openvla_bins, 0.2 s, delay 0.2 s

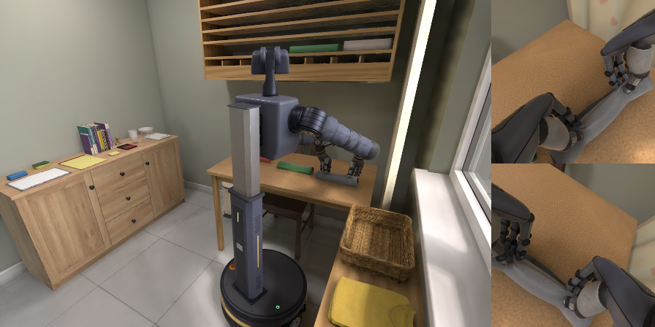R 649 79 1555, -32 94 10, 42 5 91, 7, tips 16 31 125, 22 52 126, 4 52 126, -12 48 122, -28 49 109. L 533 57 1618, -2 99 -12, -69 -10 -72, 4, tips 17 -34 126, 22 -53 126, 4 -52 126, -13 -48 121, -27 -49 109. Base. Camera 788, -3 -92 -39

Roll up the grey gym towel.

130 130 134 125 127 131 0 128 128 128 128 128 128 128 128 128 128 128 128 128 128 128 130 130 134 124 127 130 0 128 128 128 128 128 128 128 128 128 128 128 128 128 128 128 128 128 128
